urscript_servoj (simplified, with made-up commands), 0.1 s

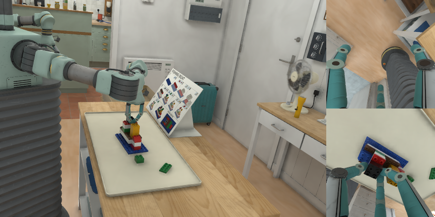R joints 76 73 -80 117 -129 109 -60, 394 -388 119, -1 1 -100, -38 -92 0, 19, tips 0 -41 146, 6 2 147, -5 2 147. L joints 105 72 -94 109 -124 122 -49, 416 409 229, 0 0 -100, 71 -71 0, 142, tips 0 82 147, 71 -41 147, -71 -41 147. Torso joints 362. Base. Camera -472 -1247 648, 73 58 -35, 65 -75 12
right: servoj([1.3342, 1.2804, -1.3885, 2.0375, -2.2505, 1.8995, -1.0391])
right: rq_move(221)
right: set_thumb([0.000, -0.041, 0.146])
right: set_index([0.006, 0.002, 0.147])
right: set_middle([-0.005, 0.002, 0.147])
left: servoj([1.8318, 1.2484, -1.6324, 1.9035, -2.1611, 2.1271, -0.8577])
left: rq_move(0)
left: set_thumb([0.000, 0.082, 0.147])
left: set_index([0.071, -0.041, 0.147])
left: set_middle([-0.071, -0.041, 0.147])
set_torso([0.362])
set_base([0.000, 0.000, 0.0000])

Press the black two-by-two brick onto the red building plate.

right: servoj([1.3397, 1.2749, -1.3898, 2.0352, -2.2497, 1.9115, -1.0423])
right: rq_move(216)
right: set_thumb([0.000, -0.043, 0.146])
right: set_index([0.008, 0.003, 0.147])
right: set_middle([-0.007, 0.003, 0.147])
left: servoj([1.8337, 1.2508, -1.6321, 1.9053, -2.1612, 2.1284, -0.8589])
set_base([0.000, 0.000, 0.0002])
